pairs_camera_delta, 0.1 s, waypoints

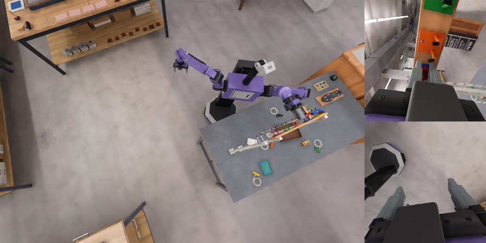R -12 -452 1354, 1 27 96, -99 -14 4, 94. L 794 -28 1016, 45 87 -19, -1 23 97, 16. Base. Camera 1635, -1 -27 -96

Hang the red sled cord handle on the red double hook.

R: position x=+0 y=+1 z=+0 | L: position x=-1 y=-3 z=-9 rotation rx=-0.1 ry=+0.0 rz=+0.1 grip=-16 | base forward=+0 left=+0 turn_left=-0.1
